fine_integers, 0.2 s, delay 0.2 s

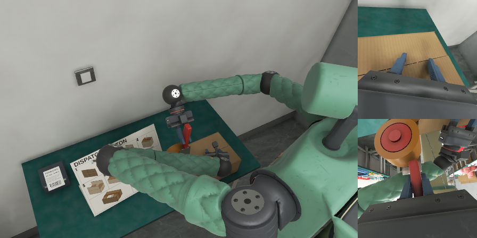R 536 24 335, -74 21 -64, -20 -98 -9, 22. L 505 -152 129, 65 -49 -58, -60 -80 0, 55. Base. Camera -6 591 1375, 48 -45 -75, -64 -76 5
53606,2391,33484,-26935,2234,12485,2189,50483,-15180,12929,24336,-8063,12517,5489,0,0,0

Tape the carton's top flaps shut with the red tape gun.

52650,-2701,33301,-26215,1616,12146,0,50310,-15189,13407,24421,-8098,12431,5489,2,6,2
